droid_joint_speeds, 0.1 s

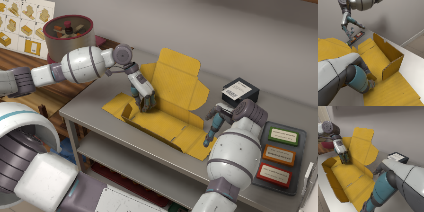R joints 56 50 -22 88 89 -76 -7, 717 -330 105, -28 40 -87, 86 51 -4, 86, tips 21 -14 152, 22 129 153, 9 54 93. L joints 72 26 -51 85 76 -77 -44, 729 9 23, -2 3 -100, -6 100 3, 0, tips 22 -49 152, 26 -66 154, 6 -64 152. Torso joints 473. Base. Camera -144 -809 1085, 58 48 -66, 63 -78 -2

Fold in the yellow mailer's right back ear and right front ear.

[0.26, -0.30, -0.29, -0.43, -0.27, -0.09, 0.20, 0.29, 0.000, 0.000, 0.000, 0.000, 0.000, 0.000, 0.000, 0.000, 0.000, 0.00, 0.00, 0.00, 0.02, -0.01, 0.00, 0.02, 1.00, 0.000, 0.000, 0.000, 0.000, 0.000, 0.000, 0.000, 0.000, 0.000, 0.000, 0.000, 0.000, 0.00]
